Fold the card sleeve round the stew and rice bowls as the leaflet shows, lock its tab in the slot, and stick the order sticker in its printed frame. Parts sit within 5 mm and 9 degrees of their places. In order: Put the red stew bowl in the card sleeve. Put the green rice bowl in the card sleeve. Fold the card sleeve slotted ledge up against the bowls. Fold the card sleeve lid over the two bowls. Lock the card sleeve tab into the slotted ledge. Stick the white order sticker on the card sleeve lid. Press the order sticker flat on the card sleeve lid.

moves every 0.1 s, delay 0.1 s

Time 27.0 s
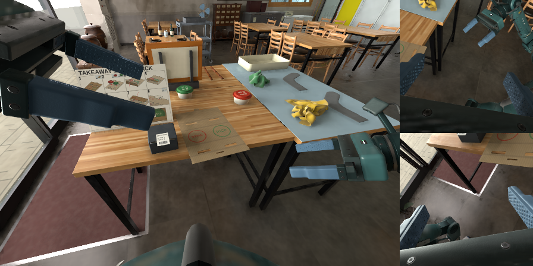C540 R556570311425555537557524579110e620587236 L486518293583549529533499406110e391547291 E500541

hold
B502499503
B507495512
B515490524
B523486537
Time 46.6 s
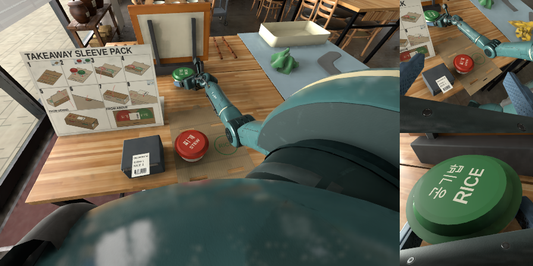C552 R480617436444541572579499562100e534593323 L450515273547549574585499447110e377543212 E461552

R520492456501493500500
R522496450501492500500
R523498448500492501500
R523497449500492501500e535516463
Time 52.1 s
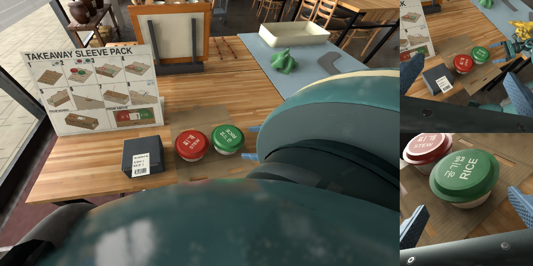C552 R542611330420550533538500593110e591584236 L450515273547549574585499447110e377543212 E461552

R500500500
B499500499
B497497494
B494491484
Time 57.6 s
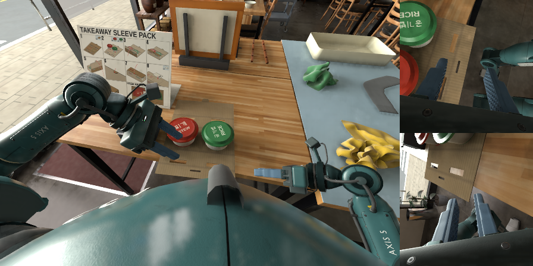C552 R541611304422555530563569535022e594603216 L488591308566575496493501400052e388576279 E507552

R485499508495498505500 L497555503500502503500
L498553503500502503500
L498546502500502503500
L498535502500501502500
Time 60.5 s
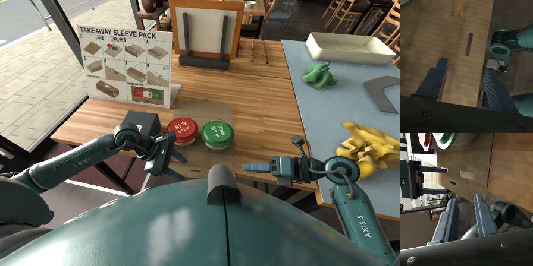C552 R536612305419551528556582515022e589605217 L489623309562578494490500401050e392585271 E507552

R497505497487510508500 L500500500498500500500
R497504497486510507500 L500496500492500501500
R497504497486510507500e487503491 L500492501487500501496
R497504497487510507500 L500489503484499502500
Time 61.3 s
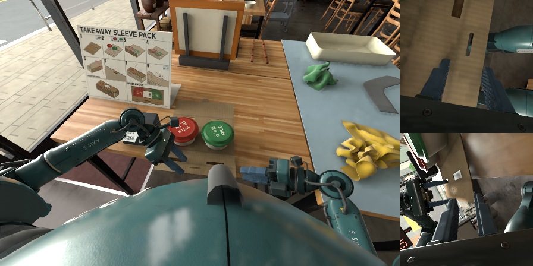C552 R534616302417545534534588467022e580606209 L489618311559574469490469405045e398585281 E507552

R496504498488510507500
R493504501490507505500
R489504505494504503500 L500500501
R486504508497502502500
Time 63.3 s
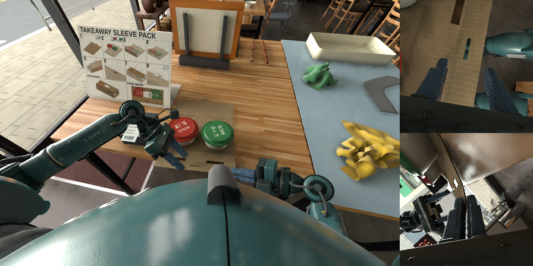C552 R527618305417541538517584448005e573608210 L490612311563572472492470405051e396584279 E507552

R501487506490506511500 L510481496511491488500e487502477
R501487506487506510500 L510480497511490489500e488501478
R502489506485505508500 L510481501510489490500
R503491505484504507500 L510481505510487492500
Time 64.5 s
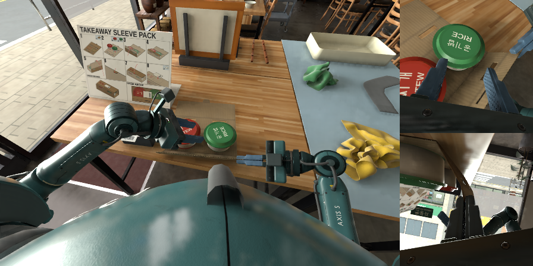C552 R531608311412542525489533406001e577611228 L502592331571560536547498412051e405592278 E507552

R504497506481500502500 L507501542496483504500
R504497506481501502500 L507503543496482503500
R503498507481501503500e501498522 L506506542496482503500
R503498507481500503500 L506508541496482504500
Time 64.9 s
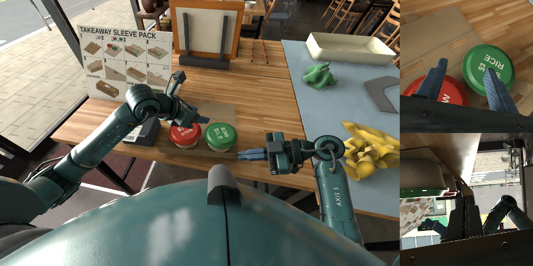C552 R532607313411544513488506401001e579610237 L505593348557566548568495427051e418593288 E507552

R503498507480500502500e509495521 L506510542496482504500
R503499507480501502500e515492519 L506511542496482504500
R503499507481501502500e513492518 L506513541496482503500
R502499508481501503500e512492518 L506514540496482503500e524484523
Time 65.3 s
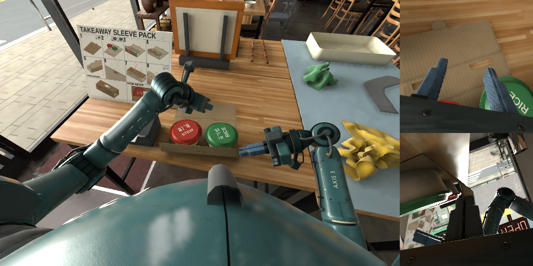C552 R533606316410543502489482402001e582608244 L507597363542572555583495444051e428592294 E507552

R502500508481501503500e514491518 L506518541496482504500e518475528
R502500508481501503500e516489517 L505519542496482504500e517468530
R503501509481501502500e514489517 L506522540496482503500e522467528
R503502509481501502500e508491517 L505523539496483503500e526467524
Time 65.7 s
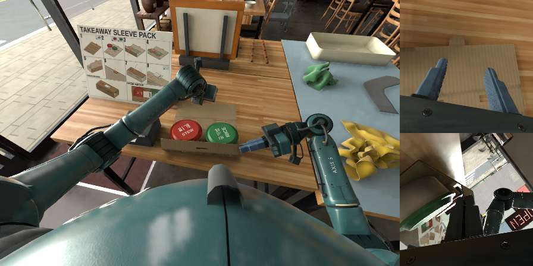C552 R533606320408539489490453412001e589603254 L511605382521578559595497470051e441579308 E507552

R502502509481501502500e506491516 L504522534497485502500e529471518
R502503509481501503500e507489516 L502517527498488502500e528477512
R502503509481501503500e508488516 L501510515
R502503508482501502500e508490513 L501504505499498500500
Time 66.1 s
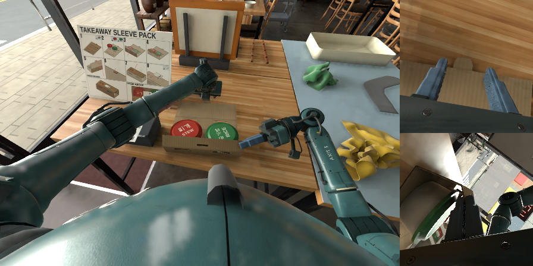C552 R534606323407531479493431428001e592599261 L513613395506581559599500489051e452570313 E507552

R501504499486501501500 L500502500
R500506488491501501500
R499508481495501501500
R499510480496501501500
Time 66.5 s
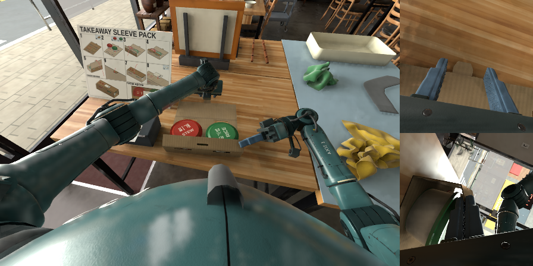C552 R534607321407526474494419442001e594598260 L513613395506581558600500490051e452570313 E507552

R499511482496501501500
R499511485
R499507490498500500500
hold
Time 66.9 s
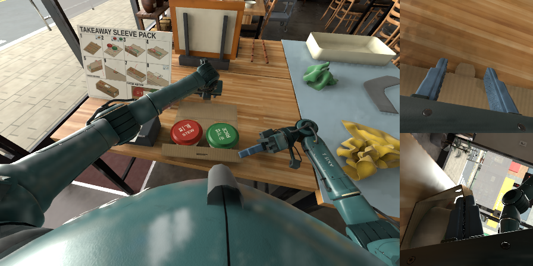C552 R533611315406524475493417445001e595600254 L513613395506581558599499490051e452570313 E507552

hold
hold
R500500498507499499500
R499499497515499498500
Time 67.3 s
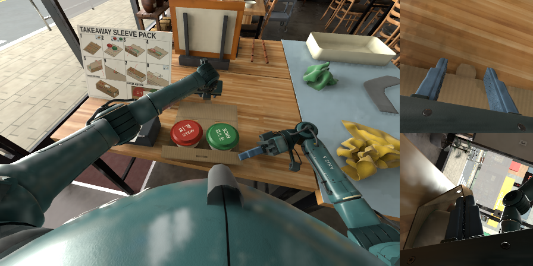C552 R533611314406525475493418443001e595600253 L513613395506581558599500490051e452570313 E507552

R499499496519499498500
R499499497518499498500
R499498497518499498500
R499498498519499498500e501502489
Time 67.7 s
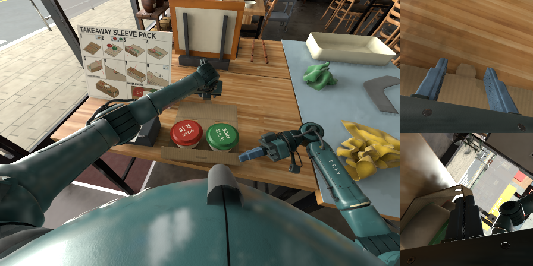C552 R533611313407533482491434425001e597600250 L513613395506581558599500490051e452570313 E507552

R499499498519499497500
R499499498518500497500
R499499498518500498500
R499498499518499498500
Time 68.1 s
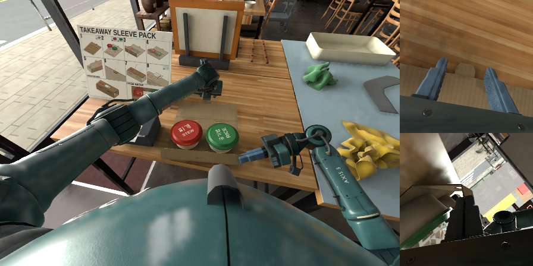C552 R533610312409540493489460409001e598601243 L513613396506581559599500490051e452570313 E507552

R499497499519499498500
R499497499518500498527 L500502501
R499498499511500498500 L502511503496500501500e510493502
R500499500504500499500 L504521506493500501500e522487504
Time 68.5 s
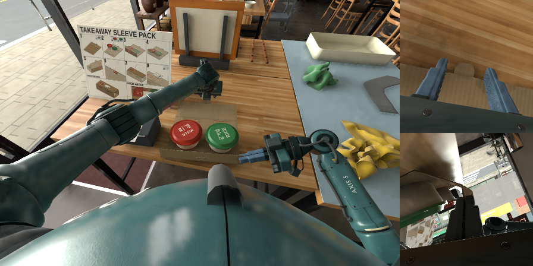C552 R532609311410543502489483402010e599601239 L513615396506582557599500490051e453569314 E507552

R509496500 L505522507493500501500e524485502
R518492500 L503518504495500500500e522489502
R522490499e508495498 L501513502497500500500e515493500
R520491499 L500511501
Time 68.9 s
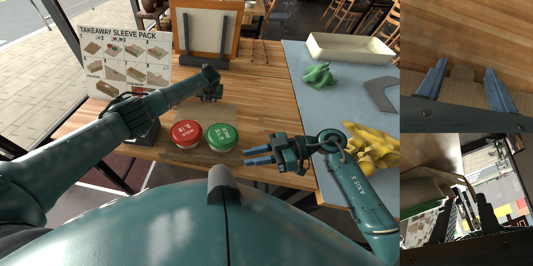C552 R538606311410543503489483402028e602599238 L514623398505586550599500490051e462565314 E507552

R512494499
R504498501 L500506500
hold
hold
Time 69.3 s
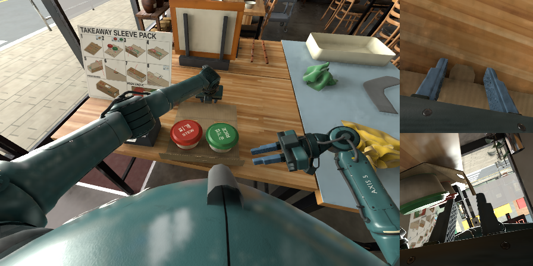C552 R541605311410543503489483402028e603598238 L515623398506586550599500490051e462564314 E507552

hold
hold
hold
R500501502
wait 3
L500503500
L499500500
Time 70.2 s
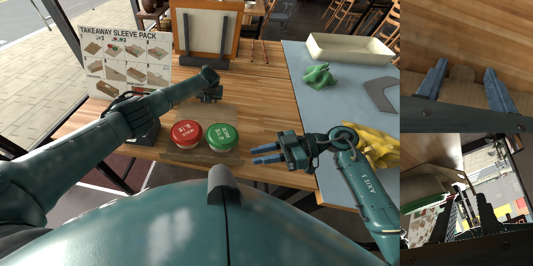C552 R541605312410543503489483402028e603599238 L514623398506586550599499490051e462564314 E507552

L498500498500499501500
L497500497
hold
hold
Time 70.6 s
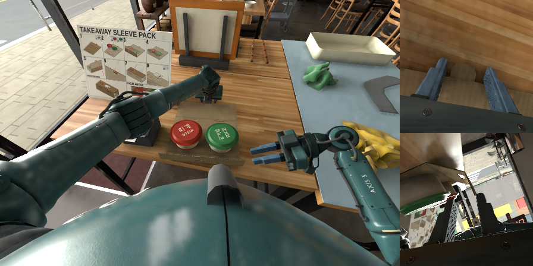C552 R541605312410543502489483402028e603599238 L514623397505586550600500490051e461565314 E507552

hold
L499500500500500500469
hold
hold
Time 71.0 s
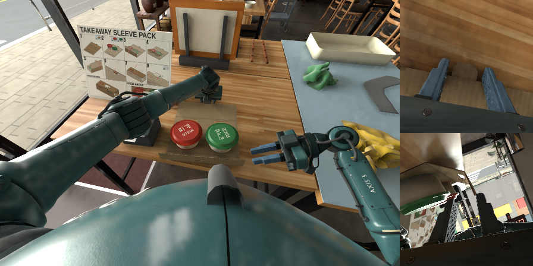C552 R541605312410543502489483402028e603599238 L513623397505586550600500491038e460565314 E507552

hold
hold
hold
L501493499
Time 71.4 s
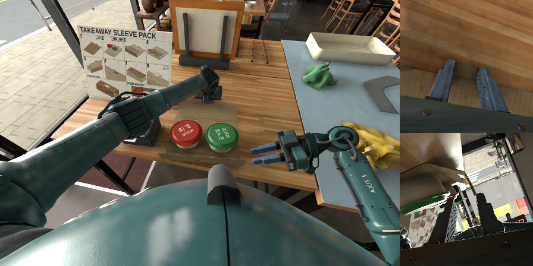C552 R541605312410543502489483402028e603599238 L513623397505586550600500491033e460565314 E507552

L501480497502500500500
R501499506 L501467494504500500500
R502498518502500500500 L499459490505500500500
R503497531503499499500 L499457485505500500500
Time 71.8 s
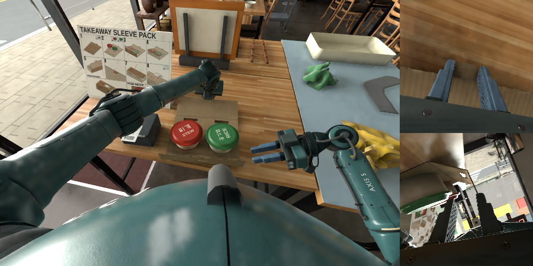C552 R542605313410543503489483402028e603598239 L513613396505584554600500490033e455564316 E507552

R504497541504499498500 L499458480506500500500
R506497547504500498500 L499460475506500500500
R506496549504500498500e488492543 L498462471505500500500
R505496548504500498500 L498467467505500500500
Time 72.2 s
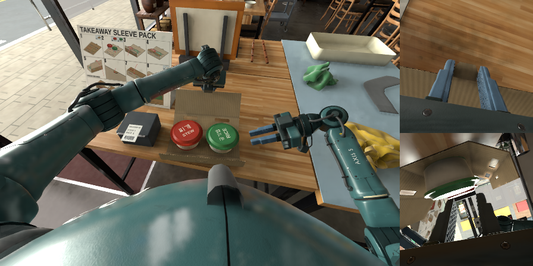C552 R544603333411545504490489401028e599596258 L512594385506579561600500491033e442561317 E507552

R505496548505500498500 L498472464505500499500
R505496544505500499500 L498476460506500499500e483496500
R504497535504500499500 L498481458505500499500e484491501
R503498524 L498486460504500500500e486484503
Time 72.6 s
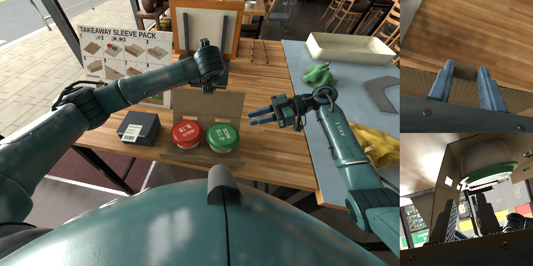C552 R546601351411546506491495401028e595589273 L511584369506573568600500490033e434559317 E507552

R501499511 L498491464503500500500e490484503
L498496475503499500500e494489502
L500498488e498495501
Le501498501
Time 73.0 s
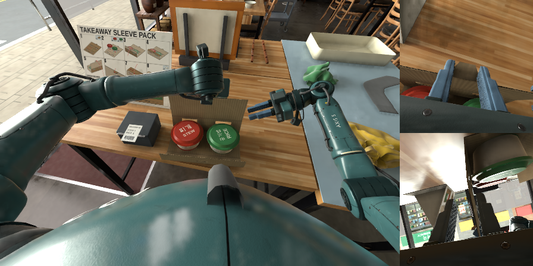C552 R546601354412547506491496401028e594588276 L510582358507570571600500490033e431555318 E507552

L501500500
R501500500
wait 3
R501499499
hold
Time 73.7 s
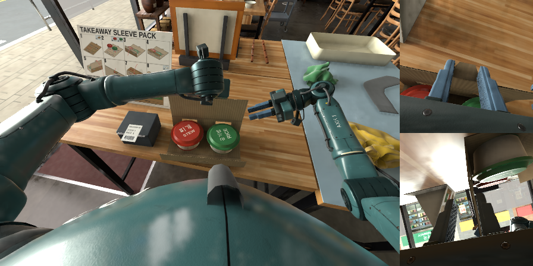C552 R546601354412547507490496401028e594588276 L510582358507570571600500491033e431555318 E507552

hold
hold
R496504497500501500500
R491508495
R488509495
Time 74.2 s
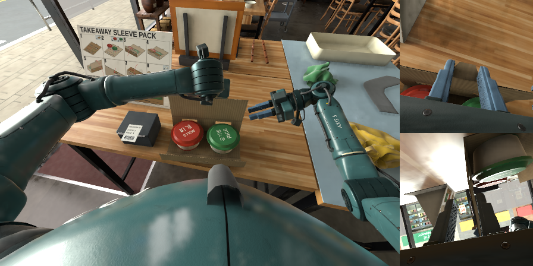C552 R545602353412547507490496401028e594589274 L510582358507570571600500491033e431555318 E507552

R488507498
R488507500
R488507501
hold
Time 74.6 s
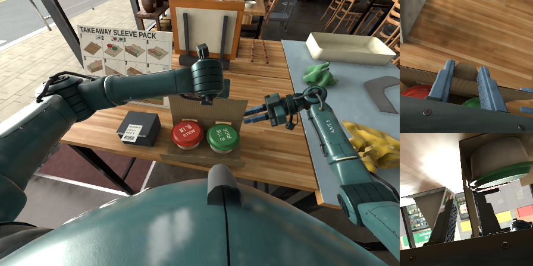C552 R540605352412547507490496401028e592591274 L510582358507570571600500491033e431555318 E507552

R498501500
hold
R500500500500500499472
hold
